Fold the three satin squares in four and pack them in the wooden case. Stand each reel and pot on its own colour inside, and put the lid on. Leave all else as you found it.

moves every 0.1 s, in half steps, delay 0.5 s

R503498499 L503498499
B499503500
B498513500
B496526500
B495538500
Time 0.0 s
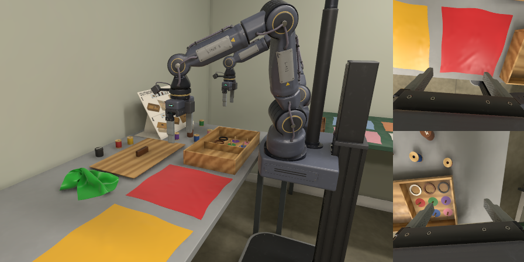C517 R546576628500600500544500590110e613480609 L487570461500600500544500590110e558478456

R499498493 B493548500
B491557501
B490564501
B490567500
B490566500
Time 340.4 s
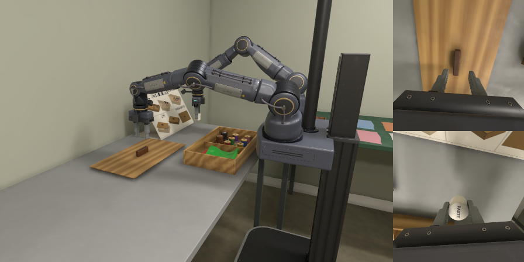C517 R503599638500600500516500599038e565496623 L436602552500600500590500457044e502523513

R543502396500470500500
R541504400501472498500
R536506411501472498500
R533508423498472499500
R525512439498478499500
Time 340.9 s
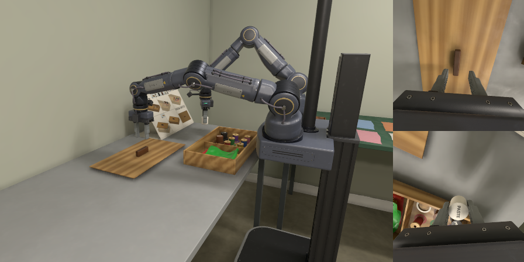C517 R514598611499600500492500600038e570485613 L436602552500600500590500456044e502523513

R519516458500486500500
R513526471500492500500
R513534477
R508532486
R505524494
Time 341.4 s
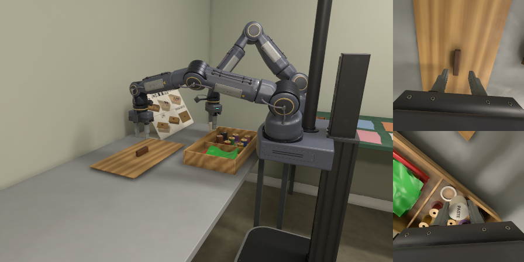C517 R523600588500600500467500594038e570481603 L436602552500600500590500456044e502523513

R503514499
hold
hold
hold
R503498499
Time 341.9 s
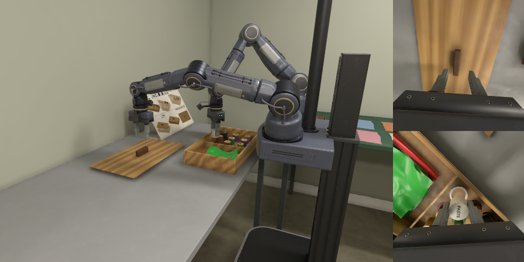C517 R525608582500600500463500593038e566483598 L436602552500600500590500456044e502523513

hold
R503504499
R502510501
R502518501
R502524501
R502526501499500502500
R502524501
R502520501
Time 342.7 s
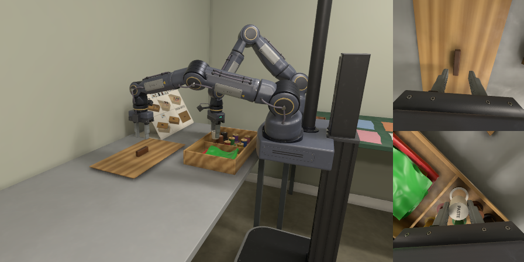C517 R525609582500600500463500593038e565485597 L436602552500600500590500457044e502523513

R502514501
R502508501
hold
hold
hold
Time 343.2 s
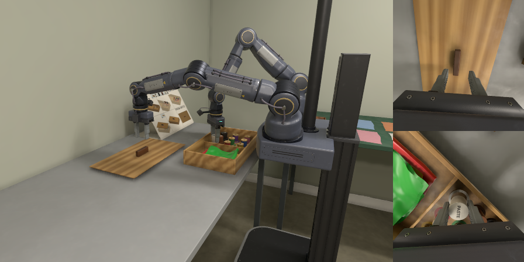C517 R525615582500600500463500593038e561488597 L436602552500600500590500457044e502523513

hold
R502498501
R501498503
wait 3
R502500501
R502504501
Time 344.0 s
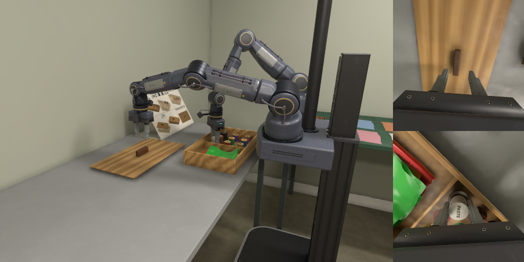C517 R525617582500600500463500593038e560490596 L436602552500600500590500456044e502523513

R503508499
R503508499
R503508499
R502508501
R504508502
R504508502498500499500
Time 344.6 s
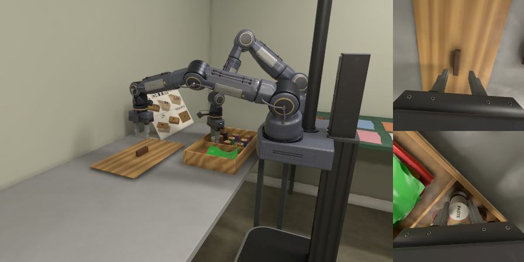C517 R525618582500600500463500593038e560490596 L436602552500600500590500457044e502523513

R503506499
R502498501500500500500
hold
hold
hold
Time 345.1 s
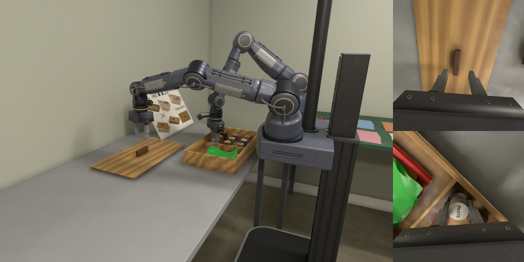C517 R525620582499600500463500593038e559492596 L436602552500600500590500456044e502523513

hold
R503498499
R503498499500500500510
R503498499500500500508
hold
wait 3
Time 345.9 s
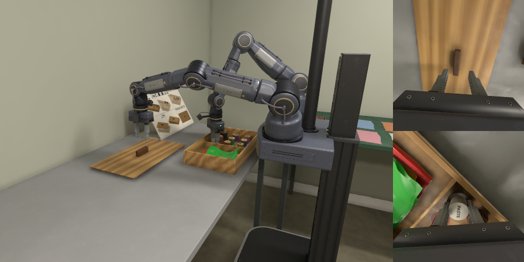C517 R525620582500600500463500593038e558492596 L436602552500600500590500457044e502523513

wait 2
R502488501
R502474501
R502458501
R502448501
R502446501501502498500
R505448504501500498500
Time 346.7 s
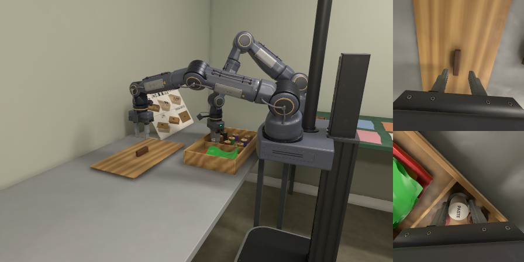C517 R525620582500600500463500593046e559492596 L436602552500600500590500456044e502523513

R513446519499496502500
R524448539497490507500
R537462559496486509500
R543478570495484511500
R549490577492480512500
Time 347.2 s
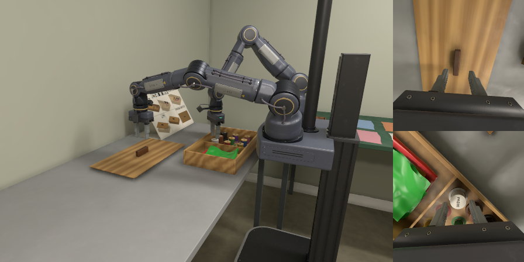C517 R525609582500600500463500593046e564485598 L436602552500600500590500457044e502523513

R551496580490478513500
R555498587490476513500
R556498589490476513500
R556498589492476514500
R555498587492476514500
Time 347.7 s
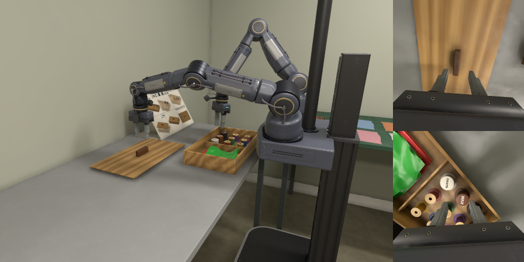C517 R532599595493600496453500589046e578477609 L436602552500600500590500456044e502523513

R551498582490476513500
R544500577490478513500
R539506573491480511500
R536512567492482507500
R533522559492484507500
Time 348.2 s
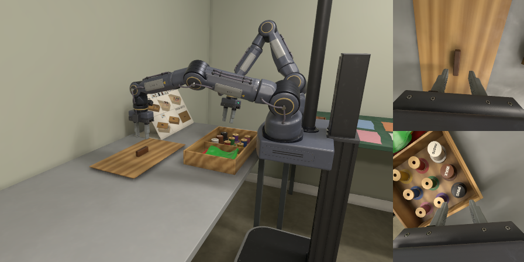C517 R546599618484597485435501576046e598477632 L436602552500600500590500456044e502523513

R532530554492484507500
R525528542493488506500
R518520528494492504500
R509510513
hold
